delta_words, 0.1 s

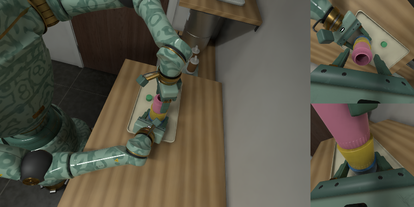R 94 604 345, 37 36 86, 92 -1 -40, 72. L 91 489 344, 1 100 -1, -16 1 99, 73. Base. Camera 643, 12 82 55, 99 -14 0

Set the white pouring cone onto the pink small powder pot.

R right 0 tipaway 0 close 9 L left 1 up 25 away 2 ccw 16 B500500500
